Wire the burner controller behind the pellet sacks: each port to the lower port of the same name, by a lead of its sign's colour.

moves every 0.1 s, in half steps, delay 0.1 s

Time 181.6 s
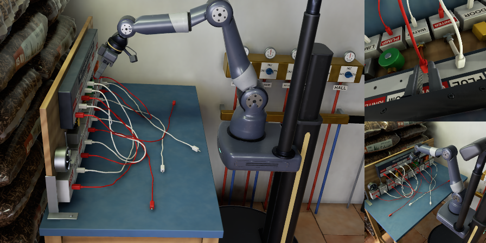C528 R430664640451587497504499400013e542593642

hold
hold
R496498498
R492500498
R488500498
R486498500
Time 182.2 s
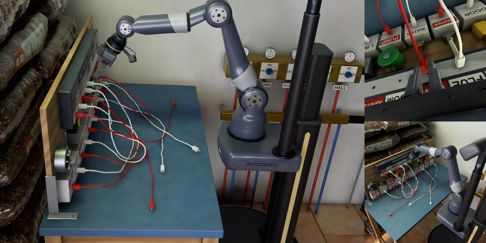C528 R429664639451587498504499400013e541593642

R488496500
R488496500500500502500
R482496500500500504500
R478496501500500508500
R474496501
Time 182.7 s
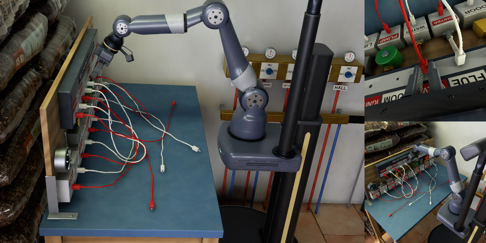C528 R427664639452588498504499400013e538595642

R472496501500500510500
R476496501
hold
R486496500500500506500
R496496502500500504500
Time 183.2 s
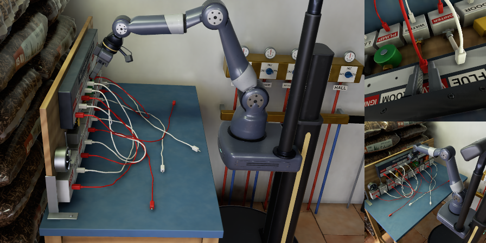C528 R426664639451587498504500400013e537596642

R500498502500500502500
R504498502
R504498502
hold
hold
R504498502500500500515
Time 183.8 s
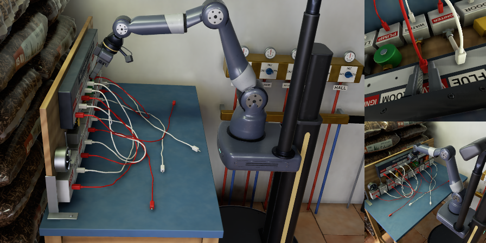C528 R426664639450587498504500400013e538595642

hold
hold
hold
R512484500
R528456499500496500500
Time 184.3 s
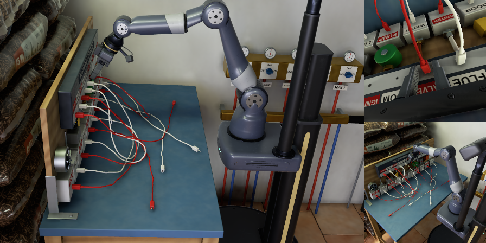C528 R426664639450587498504500400028e539595642

R546434499500486500500
R556428497500474500500
R558436493500466500500
R554448491500462500500
R552462491500462500500
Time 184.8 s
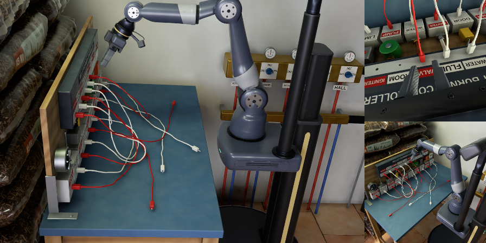C528 R438649638451587489522500402028e551589643

R556478489500462500500
R562494487500464500500
R566508484500464498500
R568520482500462498500
R568530482500462500500
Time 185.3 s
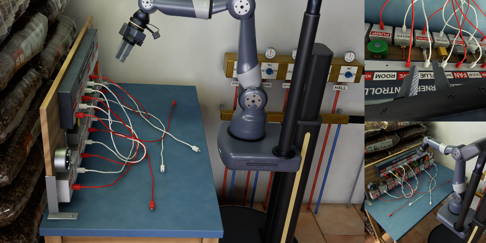C528 R454644635458587473555500416028e563585644

R564536482500462500500
R560542483500462500500
R558548483500462498500
R558550483500462498500
R556550483500464500500
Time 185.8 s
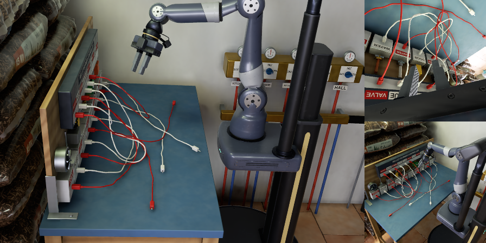C528 R471655630471587459581500441028e570584644

R556550483500464500500
R558550483500462500500
R556550483500462500500
R558550485502462498500
R558550485502462498500
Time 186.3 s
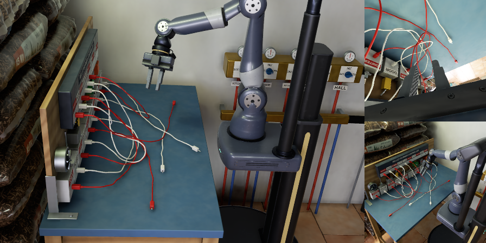C528 R487669625486586451596500473028e572584644

R556550485500464500500
R556550485500464500500
R556550485500462498500
R558550487500462498500
R556550487500464500500
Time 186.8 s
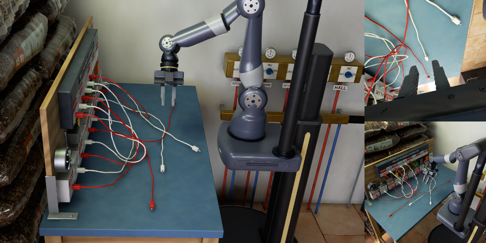C528 R502683620505587450600499509028e569584644

R558552487500462500500
R556552487500462500500
R556554487500462500500
R554554487500464500500
R556558489500464500500
